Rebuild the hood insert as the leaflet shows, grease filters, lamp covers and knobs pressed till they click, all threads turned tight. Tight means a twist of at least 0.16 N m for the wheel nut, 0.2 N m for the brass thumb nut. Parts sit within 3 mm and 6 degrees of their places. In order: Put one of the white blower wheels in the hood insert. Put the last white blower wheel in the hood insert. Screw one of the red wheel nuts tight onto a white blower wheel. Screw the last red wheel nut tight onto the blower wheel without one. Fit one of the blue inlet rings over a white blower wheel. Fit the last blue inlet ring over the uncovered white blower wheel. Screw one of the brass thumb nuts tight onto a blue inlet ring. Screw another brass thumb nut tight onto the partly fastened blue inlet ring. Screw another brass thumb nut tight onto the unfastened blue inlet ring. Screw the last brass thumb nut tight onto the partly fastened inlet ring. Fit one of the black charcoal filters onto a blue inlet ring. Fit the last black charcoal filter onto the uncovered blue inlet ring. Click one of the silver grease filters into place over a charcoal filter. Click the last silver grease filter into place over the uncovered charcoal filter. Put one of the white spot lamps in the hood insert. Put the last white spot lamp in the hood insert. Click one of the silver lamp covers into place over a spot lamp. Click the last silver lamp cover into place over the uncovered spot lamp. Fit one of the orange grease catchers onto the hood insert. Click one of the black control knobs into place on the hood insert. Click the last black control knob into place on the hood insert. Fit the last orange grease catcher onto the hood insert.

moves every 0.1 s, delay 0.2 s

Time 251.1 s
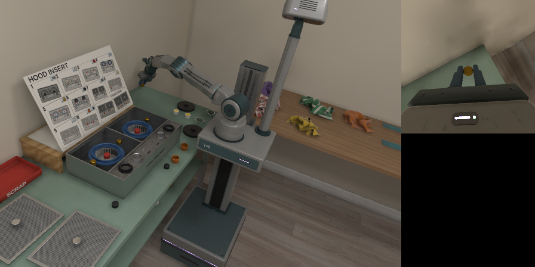C534 R439730726465587536572500570024e500652631

R509455475500489500500e506451480
R512472467500489500500
R512487454500488500500
R512496443500485500500
R509500436500483499500
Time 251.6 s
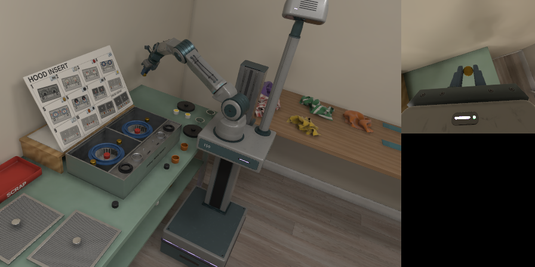C534 R444710713459586530558500581024e503630623

R505500432499481499500
R502500430499480500500
R501500430499479500500
R500500431500478499500
R498500431500478500500
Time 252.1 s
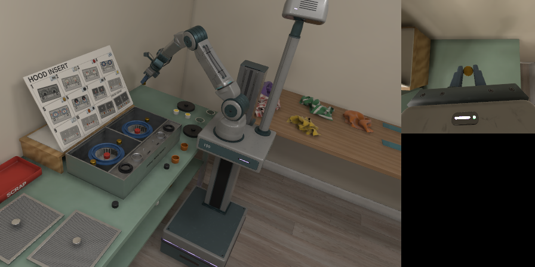C534 R447709674451586512524500597024e515605609

R498500430499478500500
R499500430499478500500
R498500430500477500500
R498500430500478500500e504491481
R499501431499479499500
